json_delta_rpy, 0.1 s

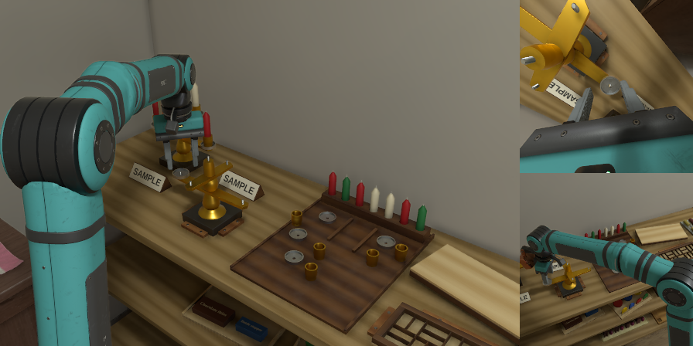R 596 431 127, 0 -1 -100, -85 53 0, 50. Camera -79 -537 782, 60 62 -51, 71 -70 -2

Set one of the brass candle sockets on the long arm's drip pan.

{"arm": {"position": {"x": 6.8, "y": -17.3, "z": 14.9}, "rotation": {"roll": 0.0, "pitch": 0.0, "yaw": 3.1}}}
